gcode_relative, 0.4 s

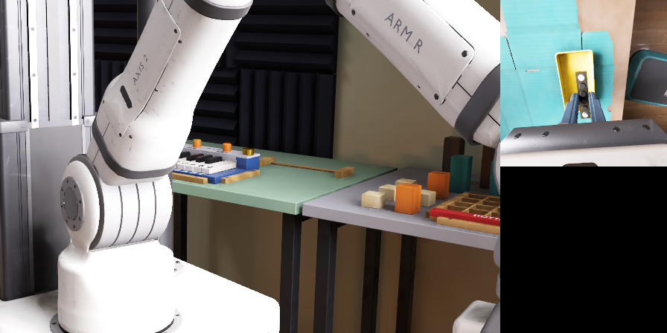R 636 -40 819, -1 0 -100, -96 -29 1, 17. Base. Camera 838 -470 1119, -74 65 -18, 66 75 3

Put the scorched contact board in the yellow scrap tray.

G91 G1 X9.7 Y-2.3 Z-17.6 A0.0 B0.0 C0.0 S11.8
